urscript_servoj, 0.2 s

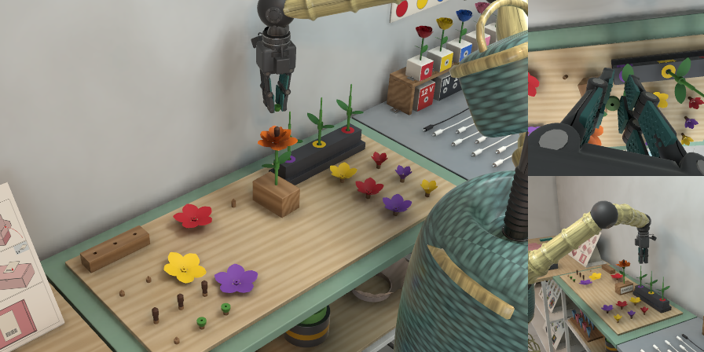R joints 135 34 41 91 -52 -73 61, 800 -243 228, 0 1 -100, -44 -90 -1, 17. Torso joints 547. Base. Camera -335 905 1126, 59 -58 -57, -70 -72 0
servoj([2.3617, 0.5932, 0.7201, 1.5905, -0.9138, -1.2826, 1.0718])
rq_move(216)
set_torso([0.547])
set_base([0.000, 0.000, 0.0000])

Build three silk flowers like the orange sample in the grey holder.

servoj([2.3838, 0.6710, 0.7210, 1.5951, -0.9471, -1.3314, 0.8784])
rq_move(229)
set_base([0.000, 0.000, 0.0001])
